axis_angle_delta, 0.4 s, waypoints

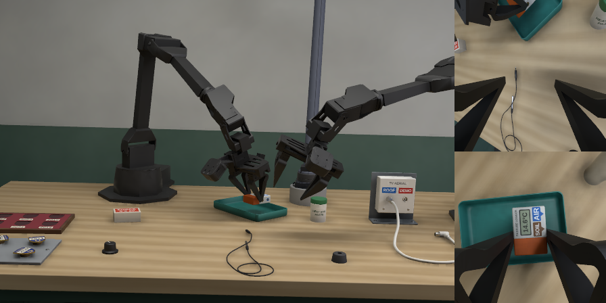R 179 -125 48, -27 24 -93, 66 75 1, 39. L 321 -25 104, -17 -45 -88, -21 89 -41, 66. Camera 1567 71 379, -97 -19 -15, -19 98 3

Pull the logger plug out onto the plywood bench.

right position: -0.3 0.0 -2.8; rotation: 0.68 -0.16 0.71 0.7; gripper: 3.5
left position: -0.5 0.8 0.6; rotation: 0.73 0.67 0.12 0.1; gripper: 6.5
